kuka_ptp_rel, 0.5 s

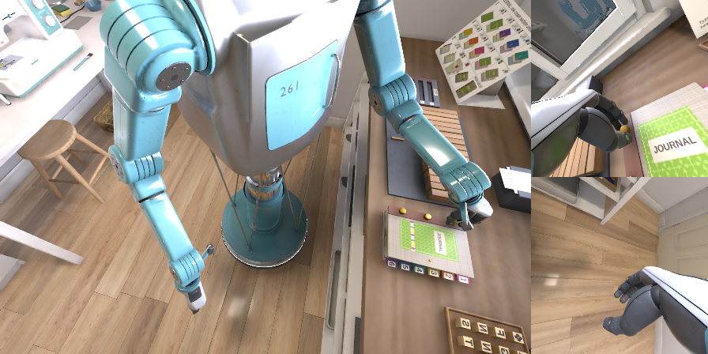R joints -22 18 7 79 2 -48 7, 144 -444 619, -51 -21 -84, 86 -24 -46, 40, tips 15 19 125, 21 74 125, 4 75 126. L joints 34 9 -30 68 -14 -81 78, 552 238 811, 0 -1 -100, -63 -78 1, 15, tips 15 -33 124, 24 -63 125, 6 -62 125. Torso joints 381. Base. Camera 396 -347 1464, -41 37 -84, 67 74 0

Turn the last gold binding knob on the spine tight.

R: PTP_REL {A1 -0.01, A2 0.02, A3 0.01, A4 -0.04, A5 0.05, A6 0.06, A7 -0.02}
R: GRIP(40.5)
L: PTP_REL {A1 8.55, A2 -8.70, A3 5.43, A4 -18.59, A5 -6.37, A6 -7.07, A7 19.18}
L: GRIP(11.0)
L: SET_thumb({thumb_x -0.6, thumb_y 0.6, thumb_z 0.4})
L: SET_index({index_x 0.1, index_y 2.5, index_z 0.2})
L: SET_middle({middle_x 0.0, middle_y 1.3, middle_z 0.5})
